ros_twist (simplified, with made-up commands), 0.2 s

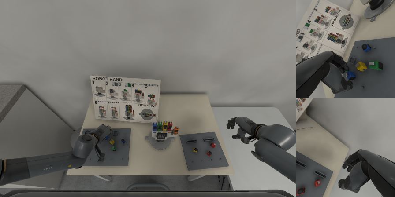R 391 -424 177, 0 0 -100, 100 -1 0, 33, tips 16 22 124, 26 71 125, 6 72 125, -13 40 66. L 416 256 47, 14 26 -96, -87 48 0, 33, tips 17 -22 124, 26 -71 125, 6 -71 125, -13 -40 67. Base. Head 0 53. Camera 125 0 799, 61 0 -79, 0 -100 0

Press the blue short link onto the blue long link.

right_twist: {linear: {x: 0.000, y: 0.000, z: 0.000}, angular: {x: 0.00, y: 0.00, z: 0.00}}
right_gripper: {position: 0.034}
right_thumb: {thumb_x: 0.000, thumb_y: 0.000, thumb_z: 0.000}
right_index: {index_x: 0.000, index_y: 0.000, index_z: 0.000}
right_middle: {middle_x: 0.000, middle_y: 0.000, middle_z: 0.000}
right_ring: {ring_x: 0.000, ring_y: 0.000, ring_z: 0.000}
left_twist: {linear: {x: 0.000, y: 0.000, z: -0.057}, angular: {x: 0.00, y: 0.00, z: 0.00}}
left_gripper: {position: 0.025}
left_thumb: {thumb_x: 0.001, thumb_y: -0.033, thumb_z: 0.000}
left_index: {index_x: -0.004, index_y: 0.032, index_z: 0.002}
left_middle: {middle_x: 0.000, middle_y: 0.028, middle_z: 0.002}
left_ring: {ring_x: 0.000, ring_y: 0.000, ring_z: 0.000}
cmd_vel: {linear: {x: 0.000, y: 0.000}, angular: {z: 0.00}}
head: {pan: 0.00, tilt: 0.00}
